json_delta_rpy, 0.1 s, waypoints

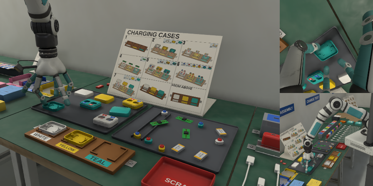R 390 445 46, 0 0 -100, 93 37 0, 66, tips 0 -41 147, 112 -36 129, 24 34 147, -24 33 147, -111 -36 131. Base. Camera 136 -395 370, 58 74 -35, 79 -61 2

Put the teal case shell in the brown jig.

{"arm": {"position": {"x": -0.1, "y": -0.2, "z": -5.1}, "rotation": {"roll": -0.4, "pitch": -0.1, "yaw": 0.0}, "thumb": {"thumb_x": 0.0, "thumb_y": 0.2, "thumb_z": 0.0}, "index": {"index_x": 0.3, "index_y": 0.0, "index_z": -0.3}, "middle": {"middle_x": -0.4, "middle_y": -0.4, "middle_z": -0.1}, "ring": {"ring_x": 0.0, "ring_y": 0.2, "ring_z": -0.1}, "little": {"little_x": -2.0, "little_y": -0.6, "little_z": -2.1}}, "base": {"forward": -0.4, "left": -0.3, "turn_left": 0.0}}
